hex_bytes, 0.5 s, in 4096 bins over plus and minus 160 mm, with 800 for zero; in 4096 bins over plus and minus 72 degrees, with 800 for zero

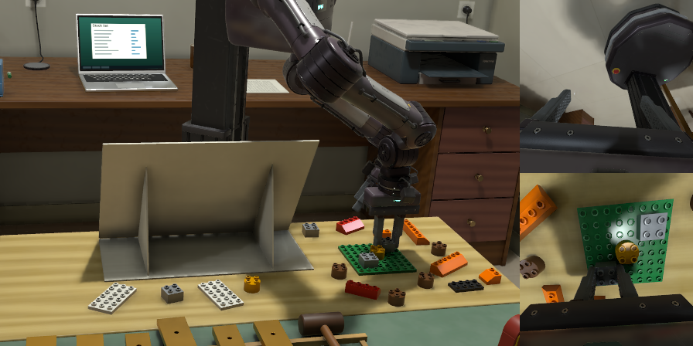R 318 705 1545, 0 100 0, -97 0 -25, 30. L 335 829 2084, -50 87 -1, -17 -10 -98, 110. Base. Camera 1472, 2 34 94, 100 -6 0

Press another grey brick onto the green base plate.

7FE80184E800800800FFF800800800800800800000800800800
